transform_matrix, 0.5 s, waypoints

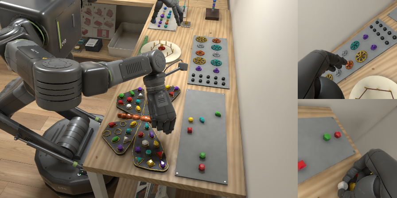R 531 -257 835, 1 0 -100, 51 -86 1, 4, tips 15 33 124, 16 60 126, 7 44 67, -10 41 59, -22 40 54. L 449 231 962, 0 0 -100, -100 0 0, 96, tips 15 12 123, 21 -106 124, 4 -106 125, -13 -107 122, -28 -104 102. Base. Camera 583 -776 1467, -15 71 -69, 98 20 0
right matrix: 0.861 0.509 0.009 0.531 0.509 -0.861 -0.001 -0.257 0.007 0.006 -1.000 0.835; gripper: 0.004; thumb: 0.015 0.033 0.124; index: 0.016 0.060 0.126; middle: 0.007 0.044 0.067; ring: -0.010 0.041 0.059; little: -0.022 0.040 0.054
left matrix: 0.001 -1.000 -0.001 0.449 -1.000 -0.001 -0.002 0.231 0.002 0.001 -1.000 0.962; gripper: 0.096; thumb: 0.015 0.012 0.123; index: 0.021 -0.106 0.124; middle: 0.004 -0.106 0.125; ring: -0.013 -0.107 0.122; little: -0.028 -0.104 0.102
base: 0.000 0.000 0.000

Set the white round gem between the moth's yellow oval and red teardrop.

right matrix: 0.821 0.570 -0.004 0.411 0.570 -0.821 0.002 -0.240 -0.002 -0.004 -1.000 0.834; gripper: 0.000; thumb: 0.016 0.039 0.123; index: 0.017 0.054 0.124; middle: 0.007 0.044 0.066; little: -0.021 0.040 0.054
left matrix: 0.001 -1.000 -0.002 0.448 -1.000 -0.001 -0.001 0.231 0.001 0.002 -1.000 0.961
